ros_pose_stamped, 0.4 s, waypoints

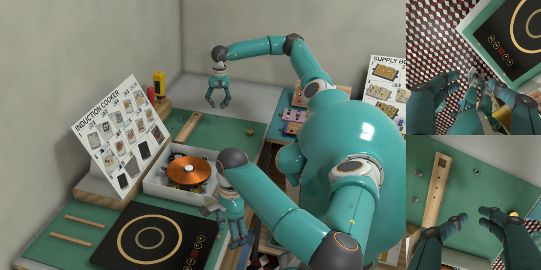R 398 -512 133, 0 0 -100, -98 -18 0, 19, tips 0 -19 145, 12 17 146, -12 17 146. L 345 293 199, 0 -1 -100, 50 -87 1, 51, tips 0 35 145, 12 -33 146, -12 -34 146. Base. Camera 366 1004 976, 5 -83 -55, -100 -7 1
right_pose: {position: {x: 0.3982, y: -0.5117, z: 0.1329}, orientation: {x: -0.768, y: 0.641, z: -0.001, w: 0.002}}
right_gripper: {position: 0.0187}
right_thumb: {thumb_x: 0.0000, thumb_y: -0.0186, thumb_z: 0.1451}
right_index: {index_x: 0.0115, index_y: 0.0171, index_z: 0.1463}
right_middle: {middle_x: -0.0115, middle_y: 0.0172, middle_z: 0.1463}
left_pose: {position: {x: 0.3449, y: 0.2930, z: 0.1995}, orientation: {x: 0.966, y: 0.259, z: -0.003, w: 0.005}}
left_gripper: {position: 0.0509}
left_thumb: {thumb_x: 0.0000, thumb_y: 0.0346, thumb_z: 0.1453}
left_index: {index_x: 0.0115, index_y: -0.0333, index_z: 0.1465}
left_middle: {middle_x: -0.0115, middle_y: -0.0335, middle_z: 0.1461}
base: {forward: 0.0000, left: 0.0000, turn_left: 0.000}

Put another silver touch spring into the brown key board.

right_pose: {position: {x: 0.4039, y: -0.5838, z: 0.0924}, orientation: {x: -0.713, y: 0.701, z: -0.003, w: 0.001}}
right_gripper: {position: 0.0192}
right_thumb: {thumb_x: 0.0000, thumb_y: -0.0187, thumb_z: 0.1451}
right_index: {index_x: 0.0115, index_y: 0.0172, index_z: 0.1462}
right_middle: {middle_x: -0.0115, middle_y: 0.0173, middle_z: 0.1463}
left_pose: {position: {x: 0.3451, y: 0.2930, z: 0.1994}, orientation: {x: 0.967, y: 0.255, z: -0.003, w: 0.002}}
left_gripper: {position: 0.0514}
left_thumb: {thumb_x: 0.0000, thumb_y: 0.0340, thumb_z: 0.1454}
left_index: {index_x: 0.0115, index_y: -0.0337, index_z: 0.1465}
left_middle: {middle_x: -0.0115, middle_y: -0.0333, middle_z: 0.1461}
